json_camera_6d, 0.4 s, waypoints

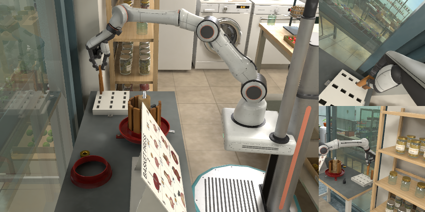R -301 -198 1683, 2 87 50, -100 4 -4, 0, tips 21 52 176, 23 79 178, 9 63 93, -14 58 82, -31 59 74. Base. Camera 870, 2 -87 -49
{"arm": {"position": [-0.301, -0.198, 1.683], "rotation": [0.054, 0.497, -0.866, -0.998, 0.045, -0.036], "gripper": 0.000, "thumb": [0.021, 0.052, 0.176], "index": [0.023, 0.079, 0.178], "middle": [0.009, 0.063, 0.093], "ring": [-0.014, 0.058, 0.082], "little": [-0.031, 0.059, 0.074]}, "base": [0.000, 0.000, 0.000]}

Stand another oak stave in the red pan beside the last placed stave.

{"arm": {"position": [-0.233, -0.187, 1.650], "rotation": [0.150, 0.489, -0.860, -0.989, 0.089, -0.122], "gripper": 0.000, "thumb": [0.022, 0.061, 0.174], "index": [0.024, 0.069, 0.175], "middle": [0.009, 0.064, 0.090], "ring": [-0.014, 0.060, 0.080], "little": [-0.030, 0.060, 0.072]}, "base": [0.000, 0.000, 0.000]}
